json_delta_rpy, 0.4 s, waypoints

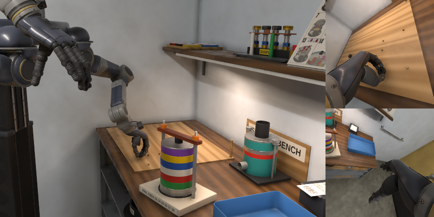R 340 -430 474, 0 0 -100, 100 0 0, 96, tips 15 -12 123, 21 106 124, 4 106 125, -13 107 122, -28 104 102. L 324 289 35, 0 0 -100, -50 -87 0, 20, tips 15 -31 123, 24 -66 125, 5 -65 124, -10 -40 59, -21 -40 53. Base. Camera 683 -1071 589, -18 95 -24, 98 19 2

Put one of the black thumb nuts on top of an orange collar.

{"right": {"position": {"x": 0.0, "y": -0.6, "z": -0.2}, "rotation": {"roll": -0.2, "pitch": 0.0, "yaw": 0.1}, "thumb": {"thumb_x": -0.1, "thumb_y": 0.1, "thumb_z": 0.0}}, "left": {"position": {"x": 31.1, "y": -7.8, "z": 41.8}, "rotation": {"roll": -0.1, "pitch": -0.1, "yaw": -0.5}, "grip": 0.05, "thumb": {"thumb_x": 3.3, "thumb_y": -29.3, "thumb_z": -12.7}, "index": {"index_x": -2.1, "index_y": 17.9, "index_z": -6.0}, "middle": {"middle_x": -0.1, "middle_y": 14.4, "middle_z": -6.2}, "ring": {"ring_x": -0.5, "ring_y": -1.3, "ring_z": -2.2}, "little": {"little_x": 0.1, "little_y": -0.8, "little_z": -1.2}}}
